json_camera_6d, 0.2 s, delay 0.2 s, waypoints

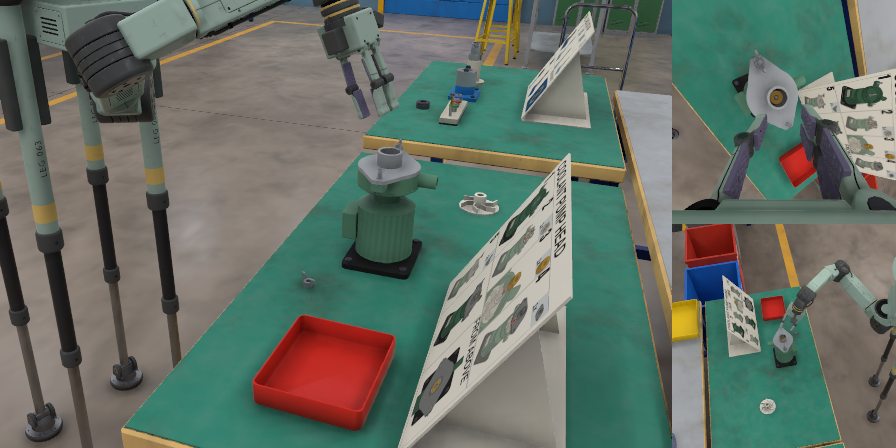R 62 -199 1076, 34 90 27, 68 -4 -73, 43. Base. Camera 585, 3 -90 -44
{"arm": {"position": [0.062, -0.199, 1.076], "rotation": [0.646, -0.437, 0.626, 0.682, -0.038, -0.730], "gripper": 0.043}, "base": [0.000, 0.000, 0.000]}

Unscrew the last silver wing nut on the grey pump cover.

{"arm": {"position": [0.106, -0.192, 1.141], "rotation": [0.362, -0.400, 0.842, 0.932, 0.124, -0.342], "gripper": 0.043}, "base": [0.000, 0.000, 0.000]}
